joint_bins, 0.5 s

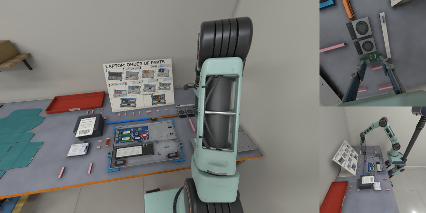R joints 8 33 -14 96 0 49 -110, 521 -204 836, 0 -14 -99, 100 0 0, 48. Torso joints 243. Base. Camera 1 123 1384, 71 -10 -69, -14 -99 0

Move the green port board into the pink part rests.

129 132 129 129 128 123 129 69 128 128 128 128
